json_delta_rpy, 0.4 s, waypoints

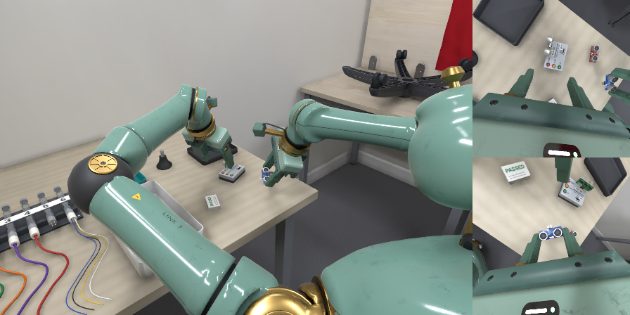R 625 206 69, 37 37 -85, 91 2 41, 44. L 682 338 83, 37 -21 -91, -52 -85 -1, 68. Camera -53 278 514, 87 1 -50, -1 -100 -4

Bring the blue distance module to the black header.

{"right": {"position": {"x": 3.3, "y": -1.7, "z": 10.3}, "rotation": {"roll": -7.4, "pitch": -10.6, "yaw": 12.7}, "grip": 0.27}, "left": {"position": {"x": -2.3, "y": -0.8, "z": -0.5}}}
